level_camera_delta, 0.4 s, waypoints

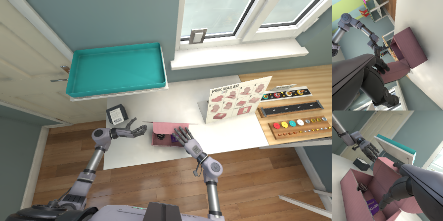R 95 737 76, -40 79 47, -53 -61 59, 96, tips 13 15 126, 31 145 95, 5 156 98, -21 153 86, -46 130 74. L -163 695 181, 61 18 77, -79 -2 62, 70, tips 15 -4 124, 24 -89 126, 5 -89 125, -15 -90 122, -37 -89 109. Base. Head 7 69. Camera 1644, 0 93 36, 100 0 0

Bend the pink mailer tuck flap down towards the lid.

R498474502502500504500t499492501i500499501m500490510r501493509l503489515 L500500500500500500499t500500500i500500500m500500500r500500500l500500500 B500500500
